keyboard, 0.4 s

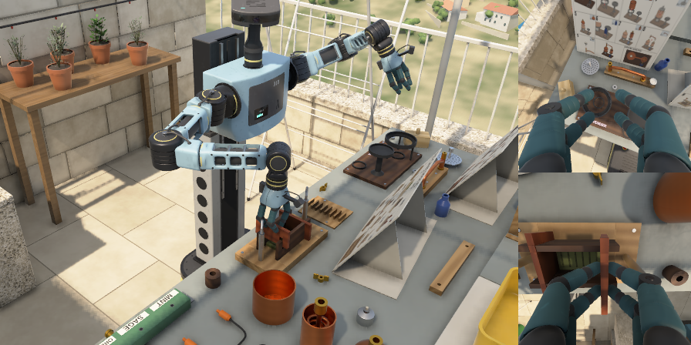R 64 888 1152, -3 100 -2, -62 -3 -78, 3, tips 19 -10 130, 19 10 130, -19 9 130, -19 -10 130. L 541 685 1720, 53 83 -16, -35 5 -93, 28, tips 19 22 131, 19 -22 131, -19 -22 131, -19 22 131. Base. Camera 1008, 1 53 85, 100 -3 0

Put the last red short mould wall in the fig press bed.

R> d2 f8 s2 i1 l1 x3
